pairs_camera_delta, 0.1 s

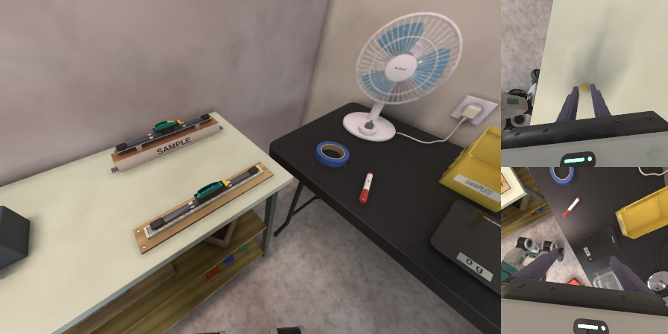R 471 -60 251, 0 69 72, 100 -4 4, 128. L -669 318 242, 0 69 72, -90 -31 30, 29. Base. Camera 439, 0 -69 -72

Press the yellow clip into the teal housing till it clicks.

L: position x=+1 y=+3 z=+4 rotation rx=+0.0 ry=-0.7 rz=-0.7 | base forward=+0 left=+0 turn_left=+0.0
